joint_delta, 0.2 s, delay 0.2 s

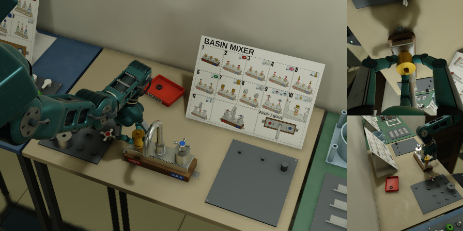R joints -8 42 37 13 -107 40, 542 55 102, 10 -20 -98, 87 -47 18, 36, tips 0 -26 151, 23 14 151, -23 13 151. Torso joints 838. Base. Camera -328 -642 1383, 58 37 -73, 54 -84 0

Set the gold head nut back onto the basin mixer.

R492509459458516412485t500514494i484486491m516491493
